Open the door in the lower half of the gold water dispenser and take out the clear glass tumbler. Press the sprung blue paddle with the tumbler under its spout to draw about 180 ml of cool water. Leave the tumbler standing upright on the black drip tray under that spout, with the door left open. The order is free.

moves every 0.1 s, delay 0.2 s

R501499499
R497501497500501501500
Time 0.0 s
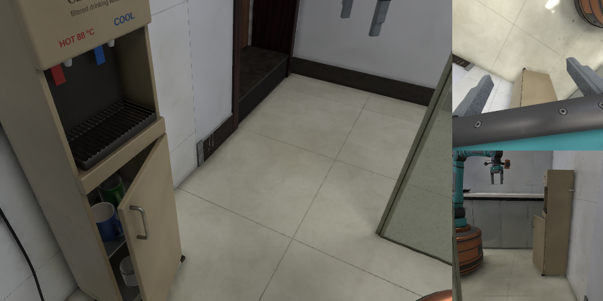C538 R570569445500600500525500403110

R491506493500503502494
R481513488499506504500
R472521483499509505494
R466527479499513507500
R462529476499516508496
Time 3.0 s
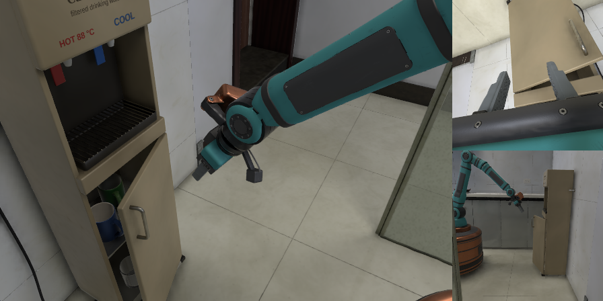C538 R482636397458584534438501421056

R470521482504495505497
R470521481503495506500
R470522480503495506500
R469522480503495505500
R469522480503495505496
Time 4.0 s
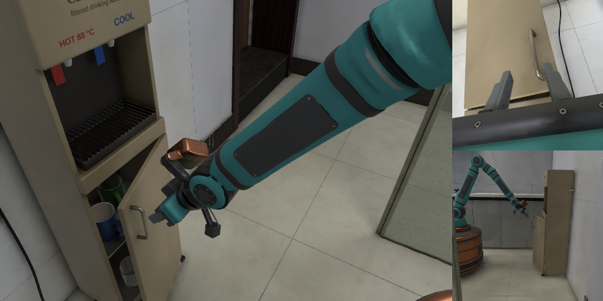C538 R456655383442574534450500413046

hold
hold
R501499500501500500500
R501499500501500500497
R498502500
R495508502500500500496
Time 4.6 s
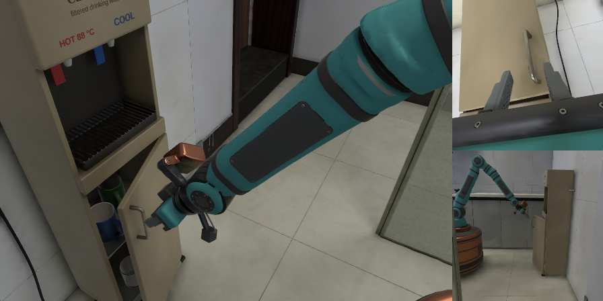C538 R455656382441573534450500413046

R489519504
R484529507500500500494
R479534509
R478534510500500501497
R481528509
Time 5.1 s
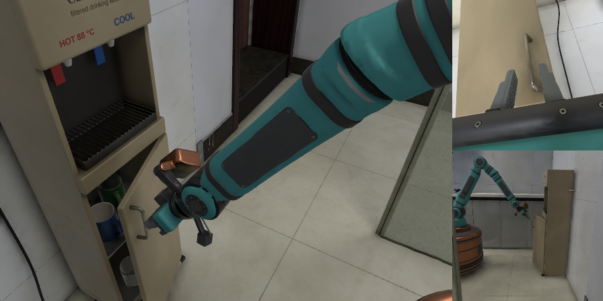C538 R453661383441573534450500413033

R485520507
R491511505
R496505502
hold
R500498500500500500469
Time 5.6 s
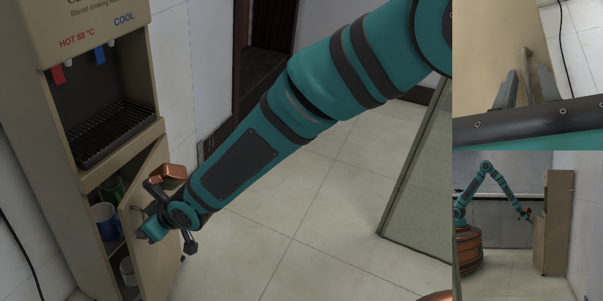C538 R444674387441573534450500413031

hold
hold
R501498499
hold
R506498499500498500500
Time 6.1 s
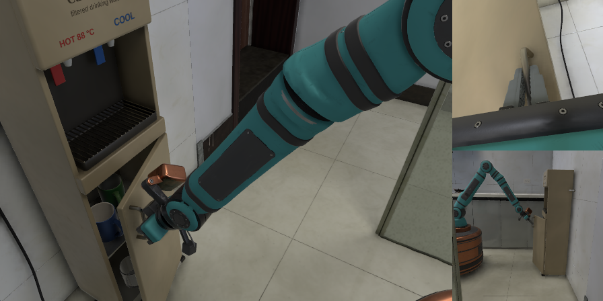C538 R443675388441573534450500413010

R514498498500495500500
R524498498500492500500
R532498499500490500500
R539498501500488500500
R545498504500486500500
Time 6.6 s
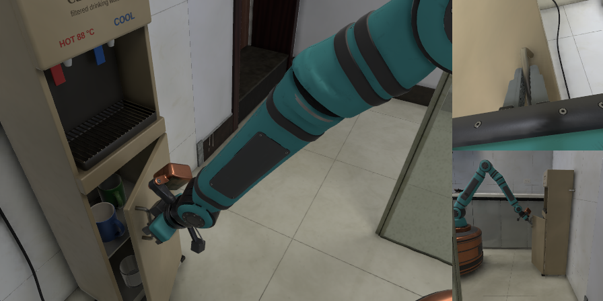C538 R448675387438573530457500410010

R551498507500484500500
R556498511500482500500
R560498516500481499500
R562498522500480499500
R561498528500479499500
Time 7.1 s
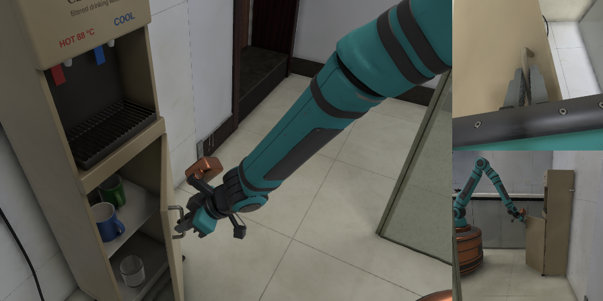C538 R468675389432572514481500402010

R559498533500479499500
R555498538500479499500
R552498543500479500500
R548498547500479500500
R543498551500480500500
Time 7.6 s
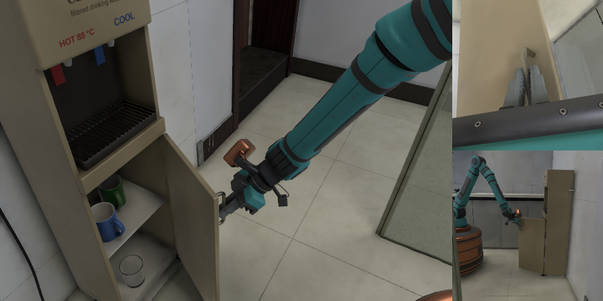C538 R493675401432573491514501401010

R538498553500480499500
R531498551500482499500
R525498547500484499500
R517498537500489499500
R511498527500492499500
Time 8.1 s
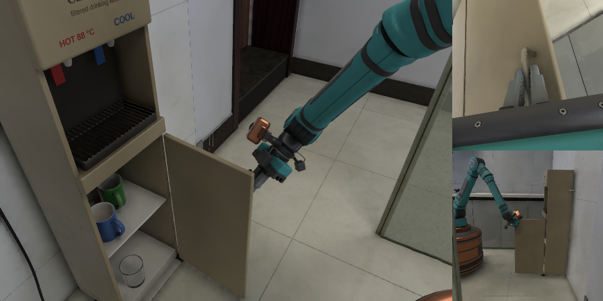C538 R509675420438573471543500410010

R506498517
hold
hold
hold
R500498500500501499519
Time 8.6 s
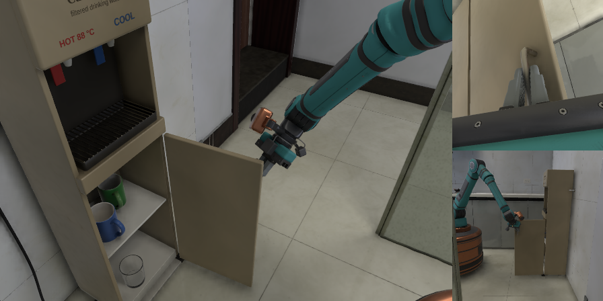C538 R515675431442573463554500416010

hold
hold
hold
R501499500
R506498505500501500500
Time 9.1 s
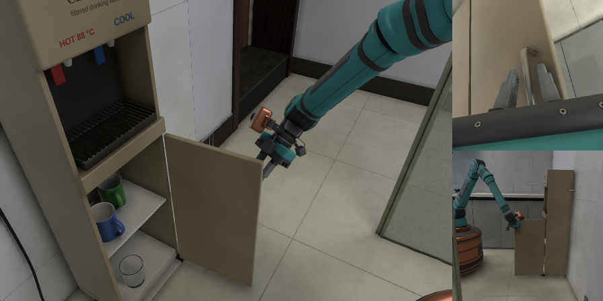C538 R514675431442573463554500416029

R514498511500502500508
R525498514500507501500
R534501511500512501506
R535504497500518501500
R529507480500521501506
R523510467500523501500
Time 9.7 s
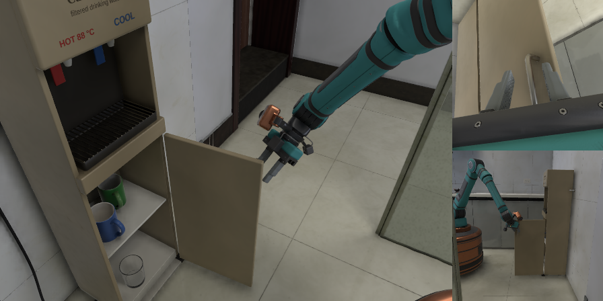C538 R519675435441573466550500413043

R520512461500524501506
R516514461500524501500
R511516460500524501509
R499521460500523501500
R488526459500523501508
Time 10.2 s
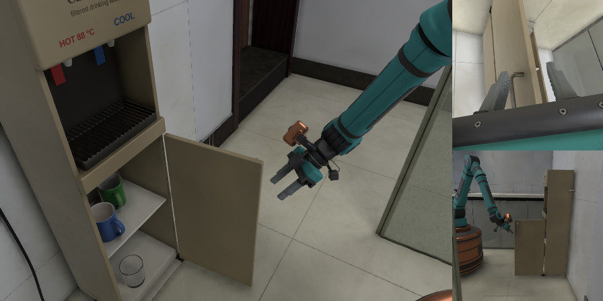C538 R531679423431571489516500401055

R475531460500523500500
R467534461499523499508
R461536463499521499500
R459538466500520500507
R456540471501518501500
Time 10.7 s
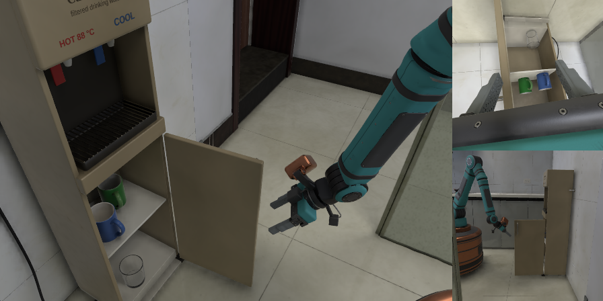C538 R527690408430571511485500401080

R454541476501516502504
R451541484501513503500
R450542491502511504504
R449543498503508505500
R448544504503505506500
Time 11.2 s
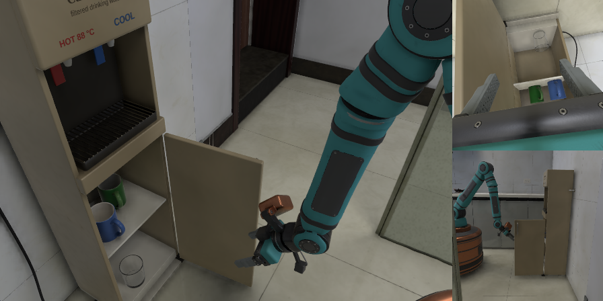C538 R506709394436570531457500410091

R448543508504503507500
R448543511504502507505
R447542511504502507500
R447542512504502507503
R447542512504501508500
